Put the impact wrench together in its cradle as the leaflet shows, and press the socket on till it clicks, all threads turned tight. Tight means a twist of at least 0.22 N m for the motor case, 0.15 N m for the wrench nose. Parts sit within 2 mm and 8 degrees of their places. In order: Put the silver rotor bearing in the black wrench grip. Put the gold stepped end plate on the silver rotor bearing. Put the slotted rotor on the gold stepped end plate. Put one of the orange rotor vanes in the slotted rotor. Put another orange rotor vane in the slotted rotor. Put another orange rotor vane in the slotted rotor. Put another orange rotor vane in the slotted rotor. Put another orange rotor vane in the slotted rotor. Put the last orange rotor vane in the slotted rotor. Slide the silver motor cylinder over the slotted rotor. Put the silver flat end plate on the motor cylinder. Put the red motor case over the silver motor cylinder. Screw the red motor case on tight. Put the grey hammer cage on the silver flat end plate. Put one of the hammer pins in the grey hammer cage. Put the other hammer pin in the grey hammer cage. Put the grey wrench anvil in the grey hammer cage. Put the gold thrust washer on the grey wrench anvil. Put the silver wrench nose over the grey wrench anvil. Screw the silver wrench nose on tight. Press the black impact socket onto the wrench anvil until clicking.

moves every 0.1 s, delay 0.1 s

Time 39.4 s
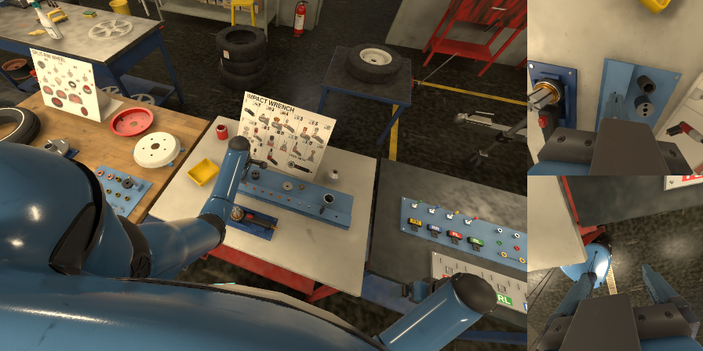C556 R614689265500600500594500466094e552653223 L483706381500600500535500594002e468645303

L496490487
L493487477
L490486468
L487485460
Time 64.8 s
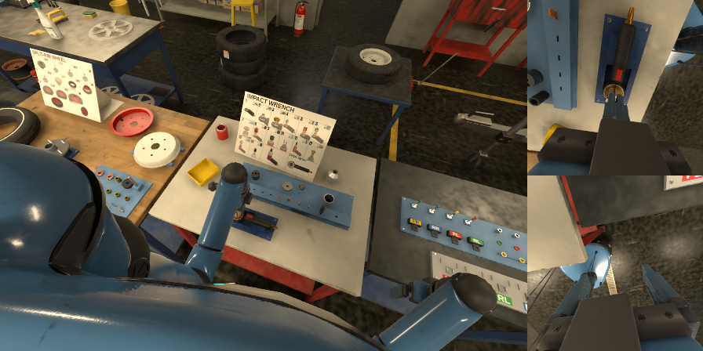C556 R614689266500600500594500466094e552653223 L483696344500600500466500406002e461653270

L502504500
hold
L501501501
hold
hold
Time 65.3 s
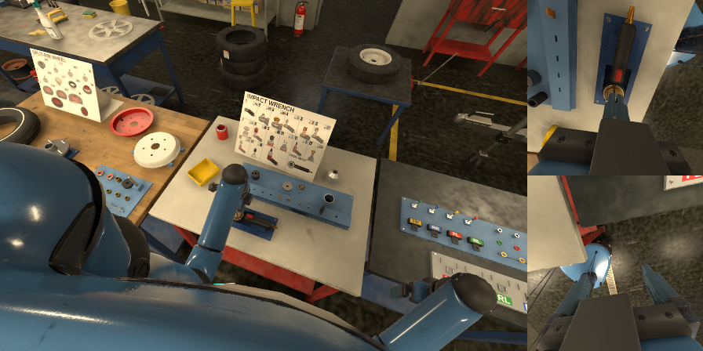C556 R614689266500600500594500466094e552653223 L483697344500600500466500406002e461653269

L502508501
L502514501
L501514500
L501510500500500500510
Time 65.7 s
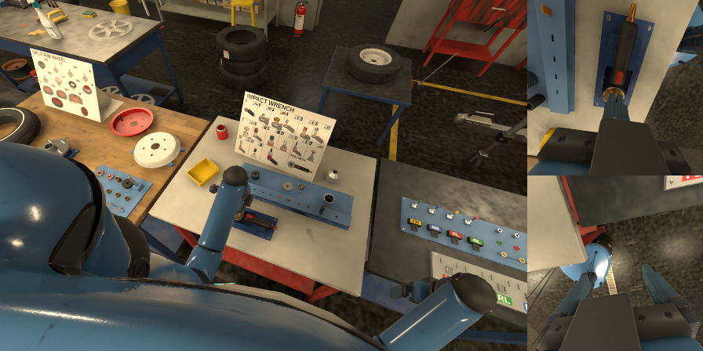C556 R614689266500600500594500466094e552653223 L483700344500600500466500406002e461653269

L501506500500500500507
hold
hold
hold
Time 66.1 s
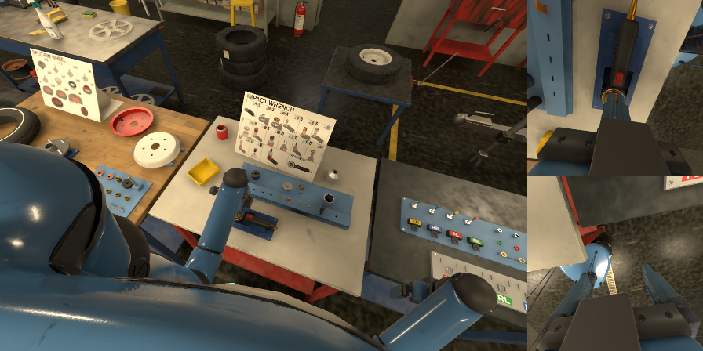C556 R614689266500600500594500466094e552653223 L483702344500600500466500406008e461653269

hold
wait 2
L502488501
L503478502500500501510
L508481504
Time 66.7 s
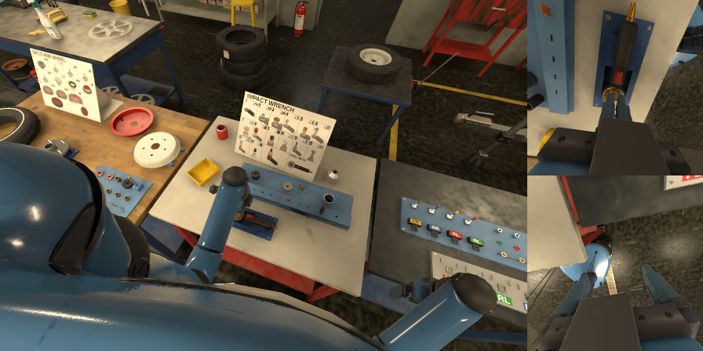C556 R614689266500600500594500466094e552653223 L483697344500600500466500406008e461653270

L514490507500500500500
L523498513
L532504517
L540508521
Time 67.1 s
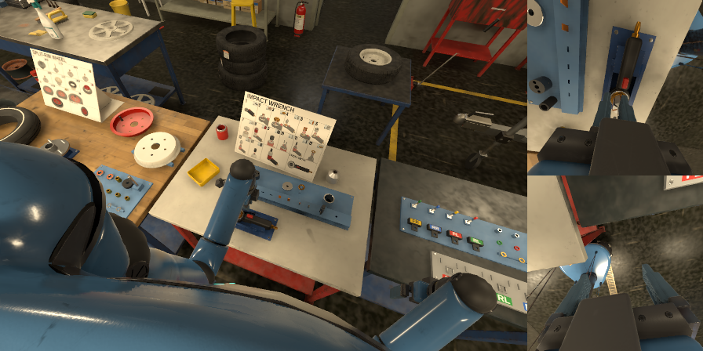C556 R614689266500600500594500466094e553653223 L490695348500600500466500406018e463653274

L546511524
L548513525500501500500
L547513525
L542513522
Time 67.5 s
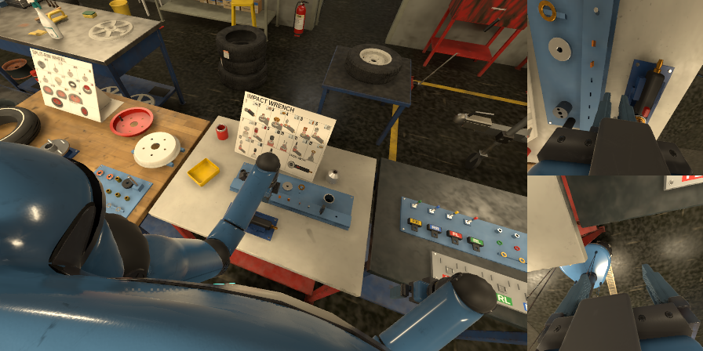C556 R614689266500600500594500466094e552653223 L510700358499600500465499406018e472650287

L535513518
L526512514
L517510510
L509509505
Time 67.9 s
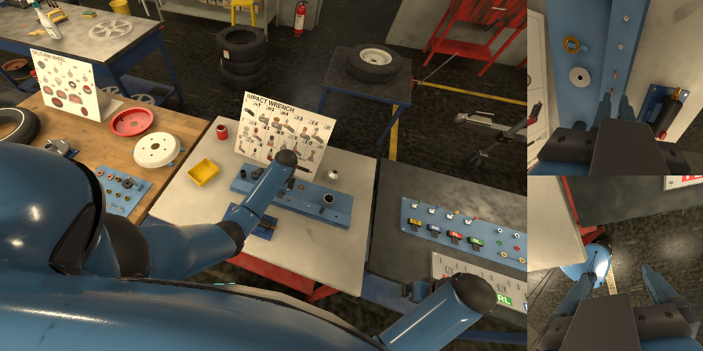C556 R614689266500600500594500466094e552653223 L523704365499600500465499406018e481645298

L503507502
L501505501
L502503501
L502503501
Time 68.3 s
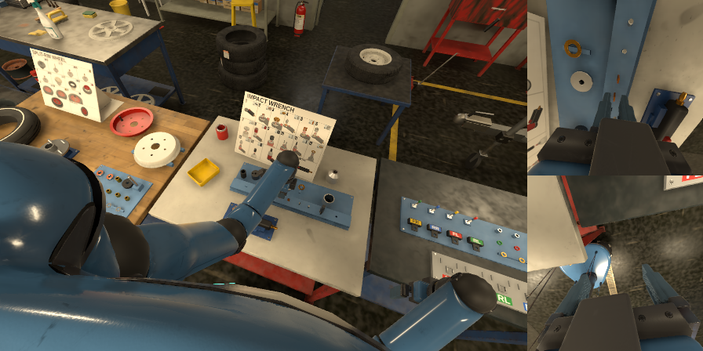C556 R614689266500600500594500466094e552653223 L524707366500600500465500406018e482644300

L502502501
hold
hold
L501511500
L501519500
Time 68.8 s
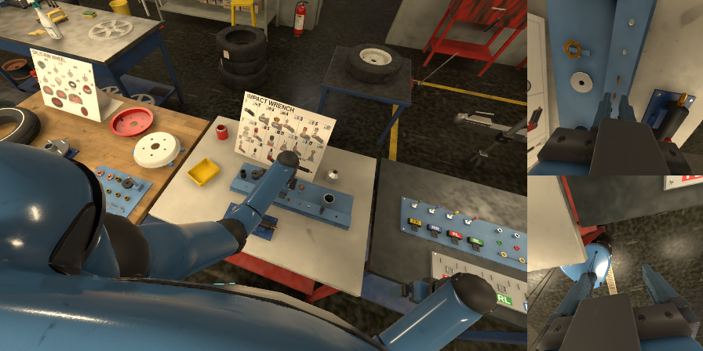C556 R614689266500600500594500466094e552653223 L524707366500600500465500406018e482644300

L501514501
L502505501500499500500
hold
hold
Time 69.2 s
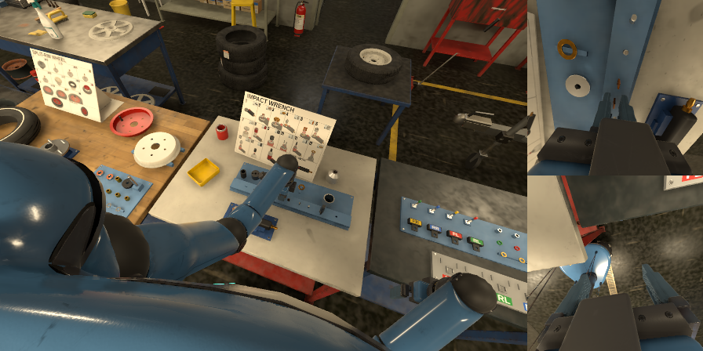C556 R614689266500600500594500466094e552653223 L524712366500600500466500406018e483643300

L501501501500500500483
hold
L501502501
hold
hold
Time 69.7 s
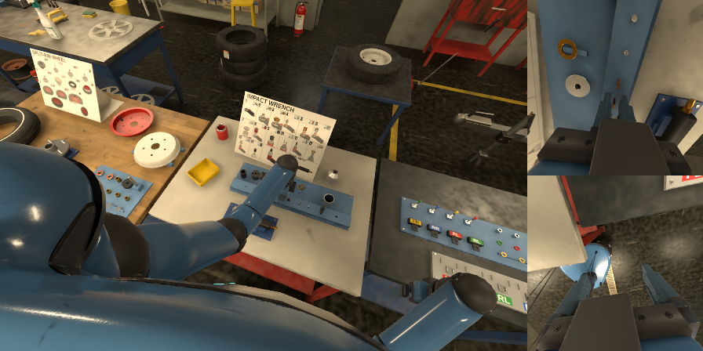C556 R614689266500600500594500466094e552653223 L524712366500600500466500406009e482643300

hold
hold
hold
L501491501
L500482500500501500500
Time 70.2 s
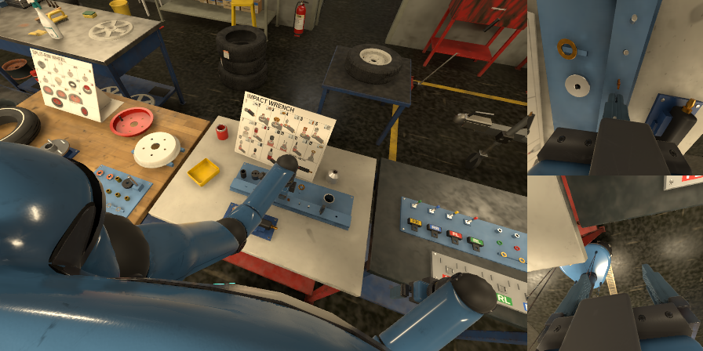C556 R614689266500600500594500466094e552653223 L524712366500600500466500406002e482643300

L495480497500505500500
L488482492500509501500
L477484486500515501500
L468486481499522500500
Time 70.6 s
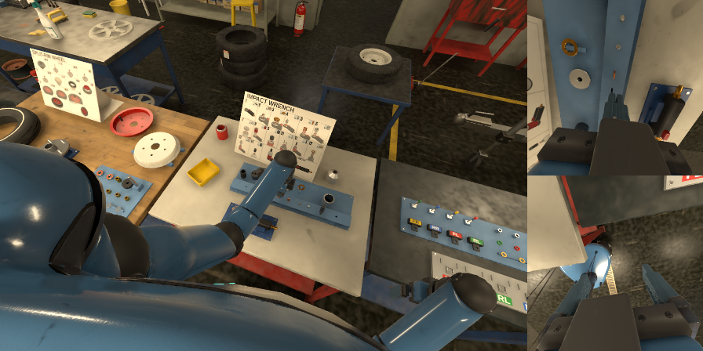C556 R614689266500600500594500466094e552653223 L521703364500600501459501409002e480645297

L459487476499528500500
L452488473500533501500
L449489471500534501500
L450491471499533501500
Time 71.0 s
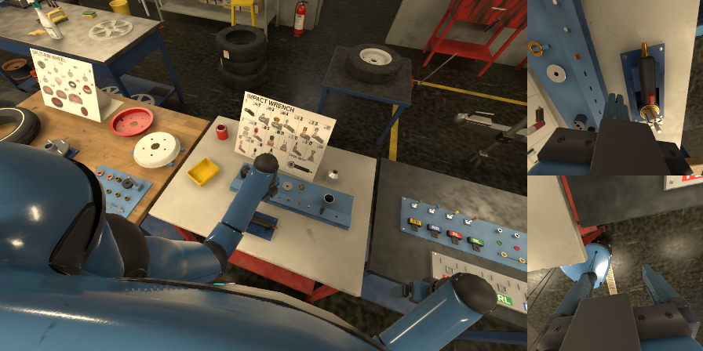C556 R614689266500600500594500466094e552653223 L503697353501600501426501433002e469651283

L455493474499530501500
L463496479499526501500
L474499485500519501500
L483502491500513501500
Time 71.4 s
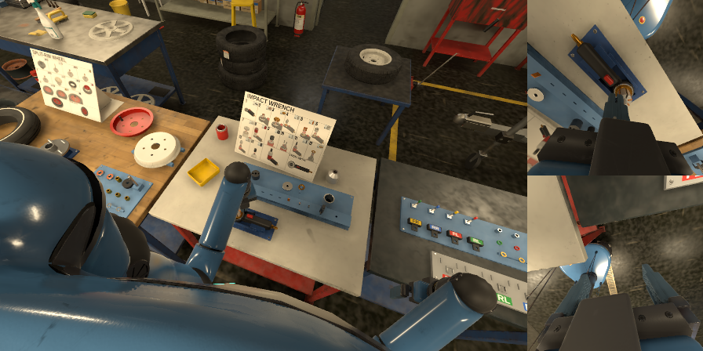C556 R614689266500600500594500466094e553653223 L483693342501600500404501472002e461653269

L492504496
L498505500
L501505501
L502504500
